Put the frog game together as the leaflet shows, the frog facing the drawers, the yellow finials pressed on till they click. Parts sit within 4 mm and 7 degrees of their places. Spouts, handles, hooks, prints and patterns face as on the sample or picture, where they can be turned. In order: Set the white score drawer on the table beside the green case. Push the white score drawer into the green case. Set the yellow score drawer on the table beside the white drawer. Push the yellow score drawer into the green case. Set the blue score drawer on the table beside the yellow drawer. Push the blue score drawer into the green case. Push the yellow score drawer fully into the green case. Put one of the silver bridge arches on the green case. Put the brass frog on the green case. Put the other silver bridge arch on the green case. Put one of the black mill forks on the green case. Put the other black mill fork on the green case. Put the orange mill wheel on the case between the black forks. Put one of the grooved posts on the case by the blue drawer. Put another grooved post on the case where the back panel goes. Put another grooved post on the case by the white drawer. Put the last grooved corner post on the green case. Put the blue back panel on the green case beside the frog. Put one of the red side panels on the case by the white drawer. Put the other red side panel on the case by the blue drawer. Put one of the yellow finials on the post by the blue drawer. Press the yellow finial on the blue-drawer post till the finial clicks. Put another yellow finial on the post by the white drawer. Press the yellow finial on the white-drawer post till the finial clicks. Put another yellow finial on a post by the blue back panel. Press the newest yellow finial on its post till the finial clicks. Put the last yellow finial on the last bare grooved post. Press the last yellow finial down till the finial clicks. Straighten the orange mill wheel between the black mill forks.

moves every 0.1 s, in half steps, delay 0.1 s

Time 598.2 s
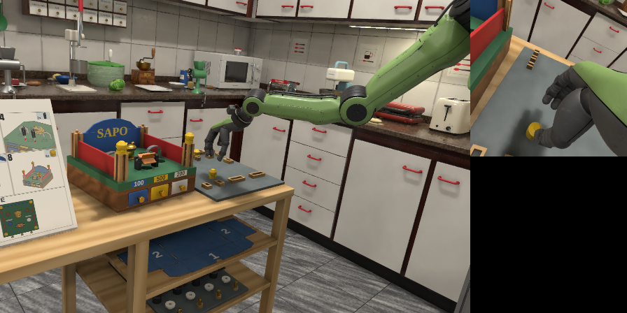C517 R493587536486598490439499579040t515519624i524574625m506574625r490540566e588531504

hold
hold
hold
R500504500
R500504500498502498500
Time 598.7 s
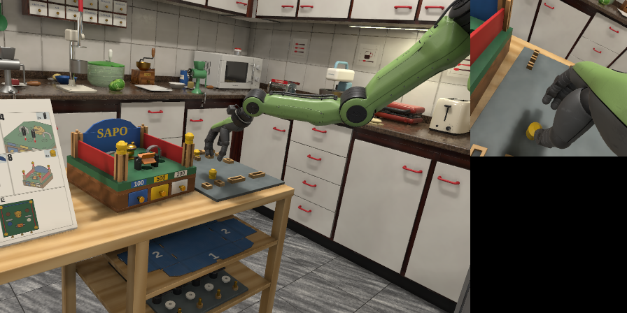C517 R493587536486598490439499579040t515519624i524574625m506574625r490540566e588532504

hold
R500500500
hold
hold
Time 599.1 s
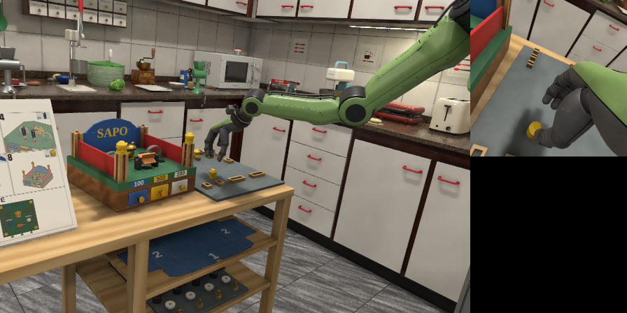C517 R493587536486598489439501580040t515519624i524574625m506574625r490540566e587531504

hold
R500502500
R500510500e502512500
R500526500e502528500
R500542500e502540500
R500550500e500544500
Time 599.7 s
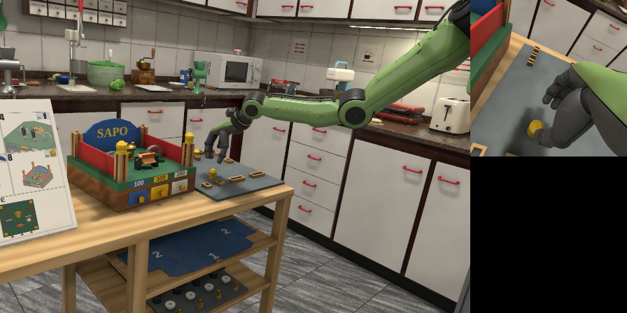C517 R494590536486598489439500580040t515519624i524574625m506574625r490540566e587534504

R500550498e500544498
R500542498e500542500
R500528500e502538502
R500512500
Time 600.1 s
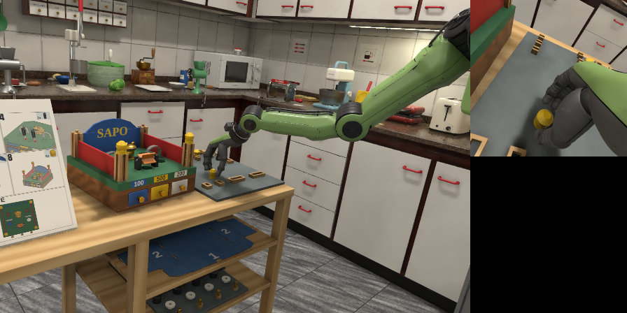C517 R494600536486598489439501580040t515519624i524574625m506574625r490540566e587543504

hold
hold
hold
hold
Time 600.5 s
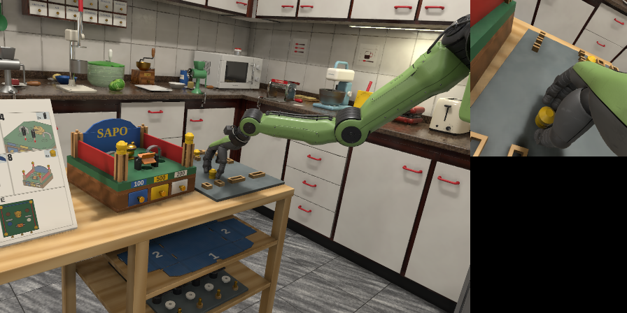C517 R494602536486598489439500580040t515519624i524574625m506574625r490540566e587546504

Rt500505500i500495500m500496500
hold
Ri500495500m500496500
Rt500503500i500495500m500496500
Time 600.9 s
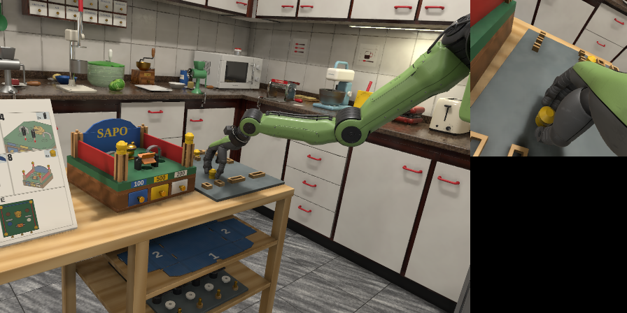C517 R494602536486598489439501580032t515523624i524570625m506571625r490540566e587546504

Rt500503500i500495500m500496500
Rt500503500i500495500m500496500
Rt500503500i500495500m500496500
Rt500504500i500495500m500496500
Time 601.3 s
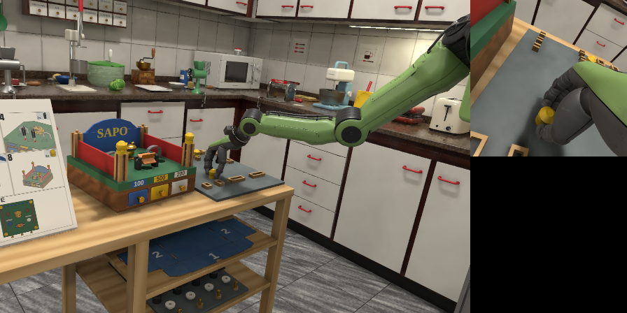C517 R494602536486598489439501580023t515526624i524564625m506566625r490540566e587546504

Rt500499500i500499500m500496500
Ri500501500m500495500
Rm500495500
Rt500505499i500497499m500500499
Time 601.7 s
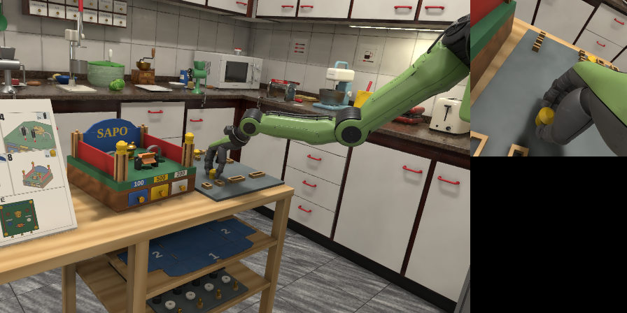C517 R494602536486598489439500580022t515525624i524563626m506561625r490540566e587546504

Rt501513497i499493498m500499498r500500498
Rm500498498r500500497
Rm500496499r500500497
Rt501511497i499493498m500495498r500500497
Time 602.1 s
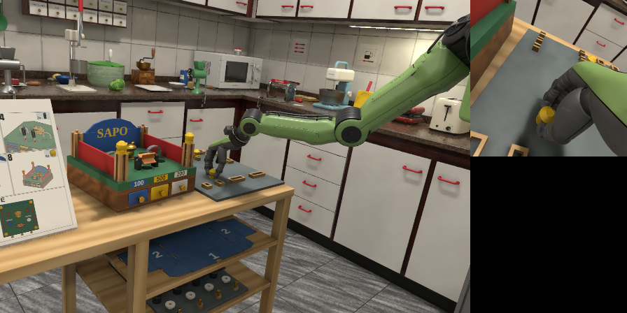C517 R494602536486598489439501580019t515528624i524562625m506562625r490540564e587546504

Rr500500497
Rt501511498r500500497
Rr500501497
R500494500
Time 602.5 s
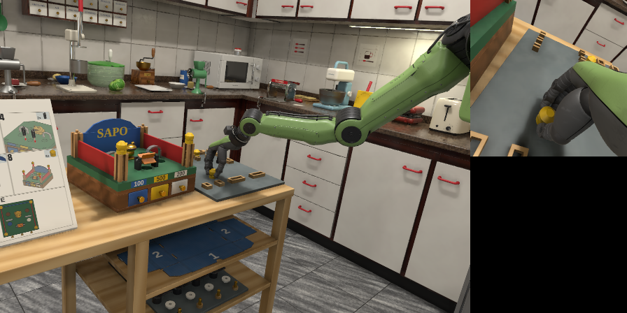C517 R494602536486598489439501580018t515528624i524561625m506561624r490540560e587546504

R500478500502500500500r500501497
R500458500
R498440498502502500500
R493426491502500498500r500501499
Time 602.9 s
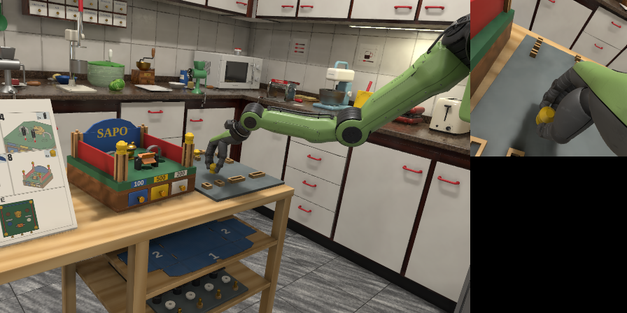C517 R494596536486599490440499580018t515528624i524561625m506561624r490541557e588546505

R482416480502496498500
R470412469500494498500
R463412459498490498500
R460414455498488498500
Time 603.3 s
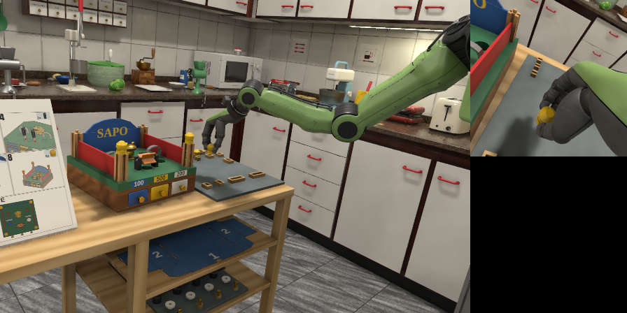C517 R489578532487599491437499578018t515528624i524561625m506561624r490542556e584543505

R458418448496486498500
R454424444496484498500
R451432438496480498500
R449442432496478498500
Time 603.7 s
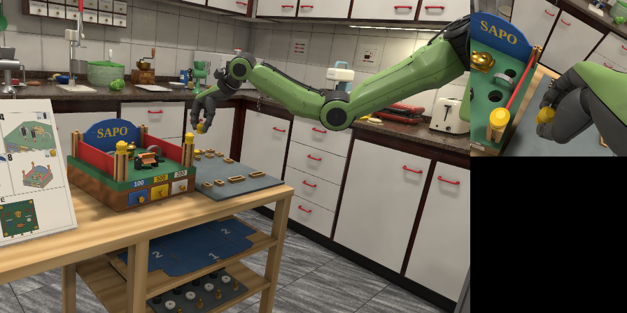C517 R480560520490599487429502570018t515528624i524561625m506561624r490542556e574536500

R448458424496476500500
R448478420496476500500
R454498424498476502500
R459514432500478502500
